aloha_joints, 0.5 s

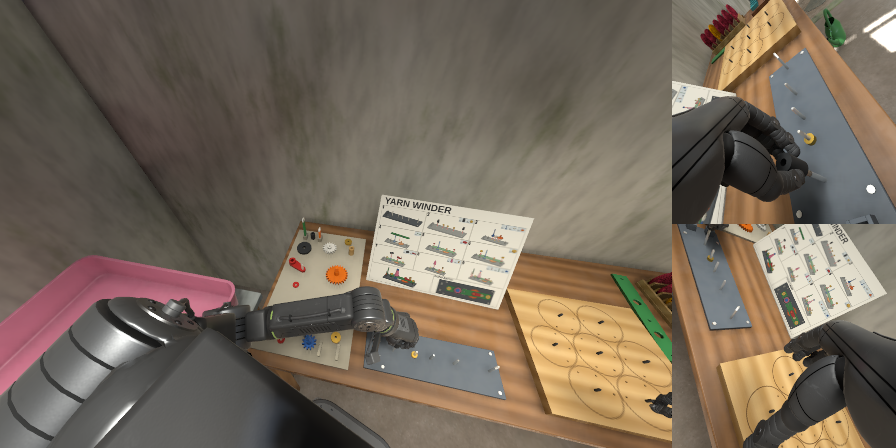R joints -29 77 23 94 111 -65 -65, 400 -462 209, 0 0 -100, 58 82 0, 81, tips 13 -10 103, 18 89 104, 3 90 105, -11 90 102, -24 88 86. L joints 14 25 -52 118 28 -67 -1, 356 -13 85, 0 0 -100, -50 87 0, 11, tips 13 -25 104, 20 -48 105, 5 -50 105, -9 -36 47, -18 -35 43. Torso joints 808. Base. Camera 123 37 700, 61 34 -72, 49 -87 0
[0.240, 0.436, -0.906, 2.052, 0.485, -1.174, -0.023, 0.14, 0.013, -0.025, 0.104, 0.020, -0.048, 0.105, 0.005, -0.050, 0.105, -0.009, -0.036, 0.047, -0.018, -0.035, 0.043, -0.512, 1.340, 0.400, 1.636, 1.944, -1.140, -1.141, 1.00, 0.013, -0.010, 0.103, 0.018, 0.089, 0.104, 0.003, 0.090, 0.105, -0.011, 0.090, 0.102, -0.024, 0.088, 0.086, 0.808, 0.000, 0.000, 0.000]

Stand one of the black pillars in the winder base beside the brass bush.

[0.223, 0.441, -0.908, 2.015, 0.494, -1.120, -0.042, 0.00, 0.013, -0.032, 0.102, 0.020, -0.046, 0.104, 0.005, -0.046, 0.103, -0.009, -0.036, 0.047, -0.018, -0.035, 0.043, -0.512, 1.340, 0.400, 1.636, 1.945, -1.140, -1.142, 1.00, 0.013, -0.010, 0.103, 0.018, 0.089, 0.104, 0.003, 0.090, 0.105, -0.011, 0.090, 0.102, -0.024, 0.088, 0.086, 0.808, 0.000, 0.000, 0.000]
